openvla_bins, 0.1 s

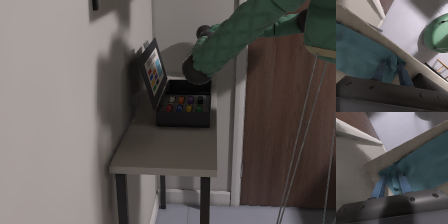R 192 -201 2138, 3 93 36, -34 34 -88, 34. L 188 -136 1969, 2 93 35, 28 34 -90, 34. Base. Camera 593, -2 -93 -35

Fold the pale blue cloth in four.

128 122 126 128 128 128 78 128 121 125 128 128 128 78 128 128 128
